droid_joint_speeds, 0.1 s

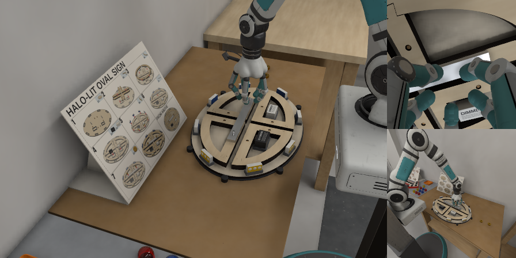R joints 37 29 119 -1 32 132, 416 -273 83, -2 0 -100, -98 -21 2, 42, tips 0 -29 146, 27 -9 146, 17 23 147, -17 23 147, -27 -8 147. Torso joints 763. Base. Camera 292 849 786, 22 -77 -60, -96 -27 -1

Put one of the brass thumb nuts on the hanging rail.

[0.38, 0.24, -0.45, -0.03, 0.21, -1.67, 0.74, 0.000, 0.000, 0.000, 0.000, 0.000, 0.000, 0.000, 0.000, 0.000, 0.000, 0.000, 0.000, 0.000, 0.000, 0.000, 0.000, 0.000, 0.000, 0.00]
